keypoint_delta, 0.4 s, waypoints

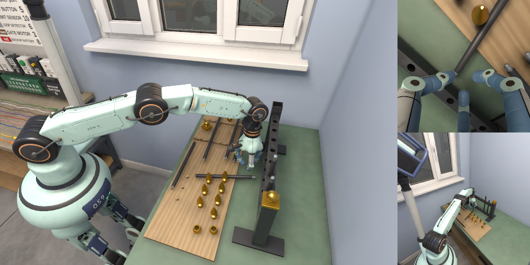R 168 700 576, -1 99 -14, 5 14 99, 30, tips 0 -23 146, 20 12 146, -19 11 147. Base. Camera 787, -3 67 74, 100 5 0

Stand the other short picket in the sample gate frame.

R500564490499502504502500504t500501500i501499500m500500500 B500500500
